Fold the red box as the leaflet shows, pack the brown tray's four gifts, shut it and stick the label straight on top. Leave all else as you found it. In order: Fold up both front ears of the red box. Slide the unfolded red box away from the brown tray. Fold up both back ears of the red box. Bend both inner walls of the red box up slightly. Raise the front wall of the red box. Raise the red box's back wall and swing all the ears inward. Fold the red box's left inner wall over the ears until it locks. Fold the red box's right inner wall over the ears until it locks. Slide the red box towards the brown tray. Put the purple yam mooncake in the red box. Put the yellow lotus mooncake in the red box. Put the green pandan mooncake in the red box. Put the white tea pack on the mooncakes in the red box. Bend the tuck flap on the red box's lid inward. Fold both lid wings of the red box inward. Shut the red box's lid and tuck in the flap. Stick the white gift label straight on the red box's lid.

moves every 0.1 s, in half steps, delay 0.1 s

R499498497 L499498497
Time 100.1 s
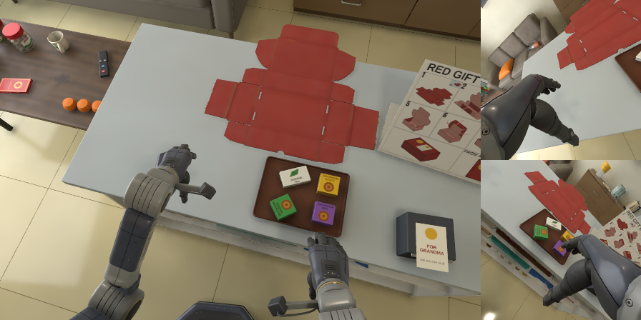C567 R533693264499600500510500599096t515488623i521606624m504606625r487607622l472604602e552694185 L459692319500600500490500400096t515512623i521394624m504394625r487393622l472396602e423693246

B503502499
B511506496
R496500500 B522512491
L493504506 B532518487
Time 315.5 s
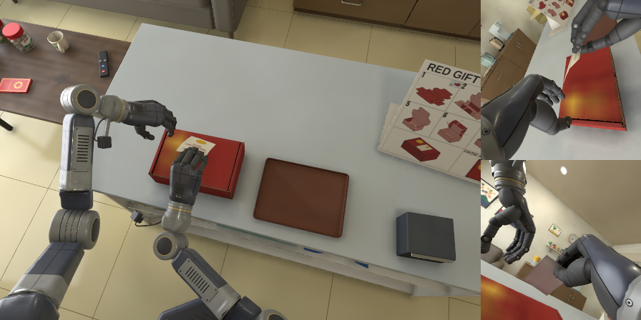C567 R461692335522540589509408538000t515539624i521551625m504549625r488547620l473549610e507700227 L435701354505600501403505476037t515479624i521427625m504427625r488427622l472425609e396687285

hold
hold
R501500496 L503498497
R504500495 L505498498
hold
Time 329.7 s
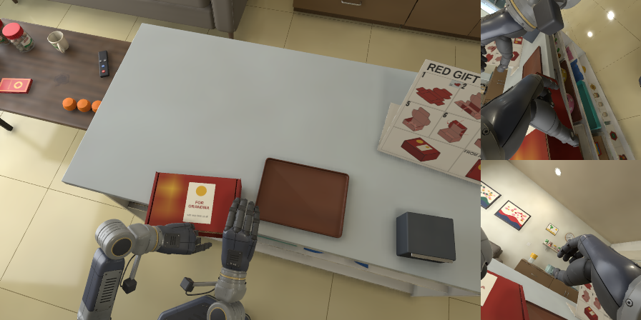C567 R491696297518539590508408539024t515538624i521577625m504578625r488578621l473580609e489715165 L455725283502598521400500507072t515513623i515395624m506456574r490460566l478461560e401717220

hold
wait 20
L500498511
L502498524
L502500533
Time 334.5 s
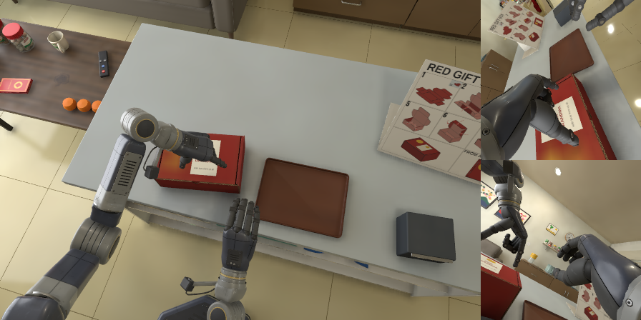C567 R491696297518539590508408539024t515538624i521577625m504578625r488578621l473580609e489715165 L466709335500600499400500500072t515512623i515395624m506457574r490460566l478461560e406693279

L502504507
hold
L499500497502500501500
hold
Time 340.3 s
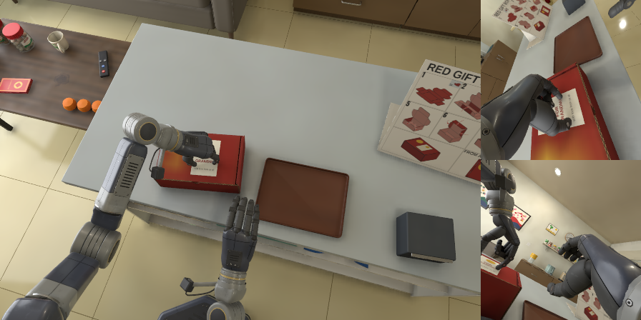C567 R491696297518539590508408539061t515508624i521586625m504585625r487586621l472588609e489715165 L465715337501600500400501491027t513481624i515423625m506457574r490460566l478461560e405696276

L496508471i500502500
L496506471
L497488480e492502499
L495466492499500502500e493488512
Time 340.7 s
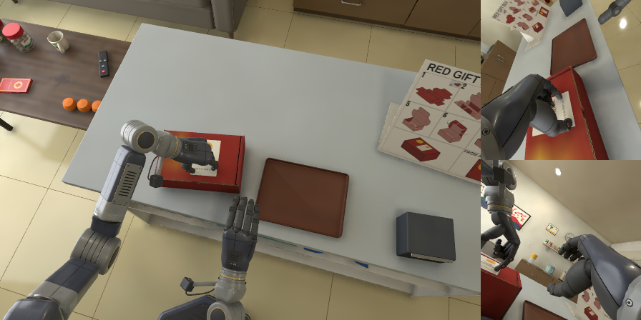C567 R491696297518539590508408539061t515508624i521586625m504585625r487586621l472588609e489715165 L464716333501600500400501490028t515483624i514423625m506457574r490460566l478461560e404699274

L483444500501496498500
L465436502501490496500i501500500
L440444507503484493500t499499500i500499500
L419456510504478491500
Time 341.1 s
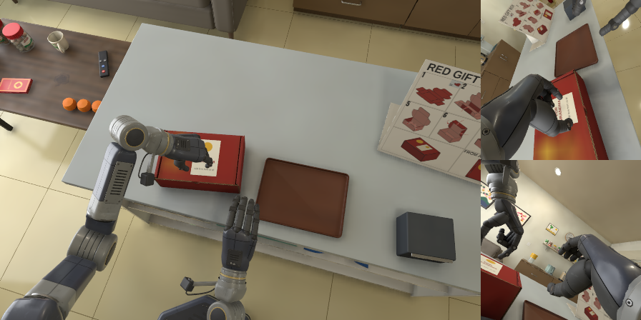C567 R491696297518539590508408539061t515508624i521586625m504585625r487586621l472588609e489715165 L460706332502600501401502487028t515483624i515424625m506457574r490460566l478461560e402697276

L408466512502476490500
L406472511502474490500
L406478511504474491500
L404480510504474491500
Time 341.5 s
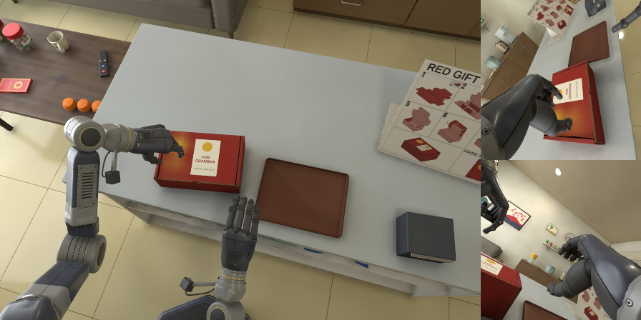C567 R491696297518539590508408539061t515508624i521586625m504585625r487586621l472588609e489714165 L441698335509600504405510469027t515482624i515423625m506457574r490460566l478461560e395699273

L403484512504474491500
L408486512504476491500
L424488509503480493500
L442492506502484494500
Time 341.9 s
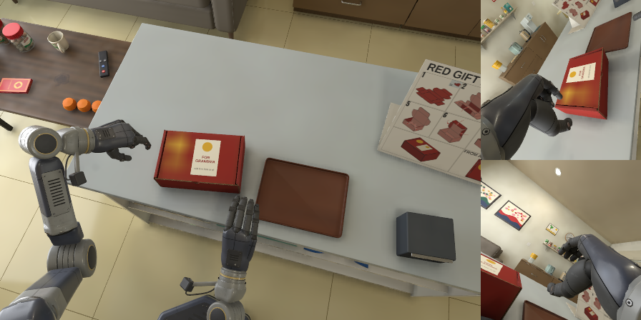C567 R491696297518539590508408539061t515508624i521586625m504585625r487586621l472588609e489715165 L418694339516598510415519450027t515482624i515423625m506457574r490460566l478461560e388701269

L470496501
hold
hold
L501498498500498500500
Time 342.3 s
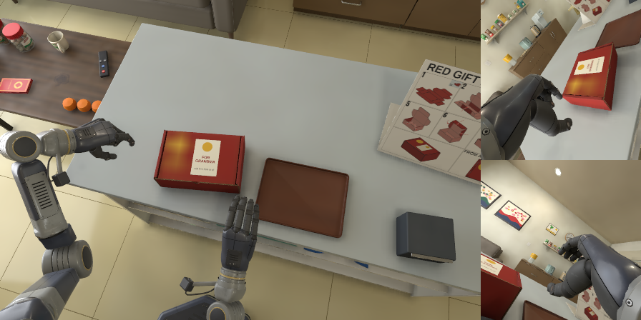C567 R491696297518539590508408539061t515508624i521586625m504585625r487586621l472588609e489715165 L413693340517598511418521446027t515482624i515423625m506457574r490460566l478461560e387701268

L501498498
hold
hold
hold
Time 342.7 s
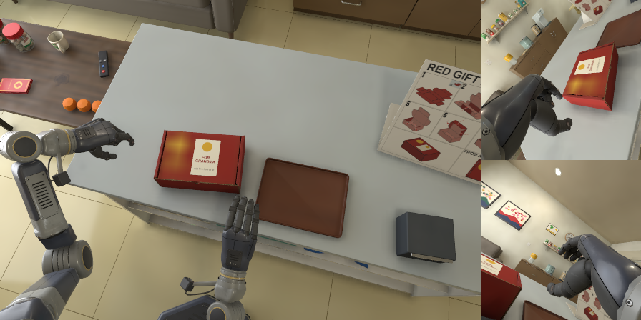C567 R491696297518539590508408539061t515508624i521586625m504585625r487586621l472588609e489715165 L413693340518598511419521446027t515482624i515423625m506457574r490460566l478461560e387701268

hold
hold
hold
hold
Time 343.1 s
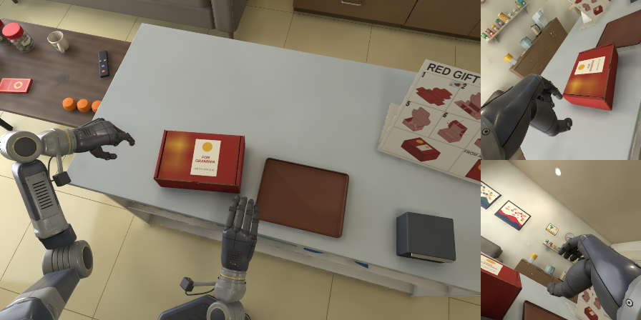C567 R491696297518539590508408539061t515508624i521586625m504585625r487586621l472588609e489715165 L413693340518598511419521446027t515482624i515423625m506457574r490460566l478461560e387701268

hold
hold
hold
hold
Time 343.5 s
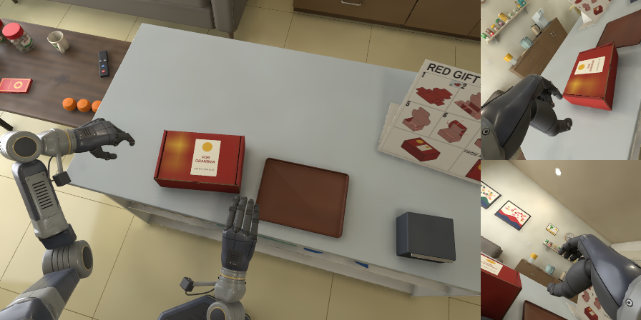C567 R491696297518539590508408539061t515508624i521586625m504585625r487586621l472588609e489715165 L413694340518598511419521446027t515482624i515423625m506457574r490460566l478461560e387701268

done
